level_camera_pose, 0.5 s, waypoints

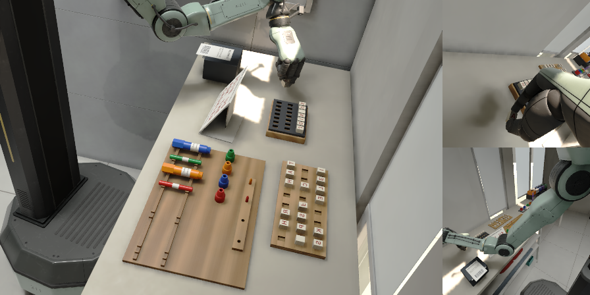R 292 743 1176, 0 100 0, 41 0 -91, 5, tips 19 38 149, 21 72 151, 8 53 77, -13 50 68. Base. Camera 805, 8 67 74, 99 -11 0
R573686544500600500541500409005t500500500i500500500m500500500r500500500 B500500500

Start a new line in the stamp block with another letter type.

R571680518503600499576498435000t501514496i502486496
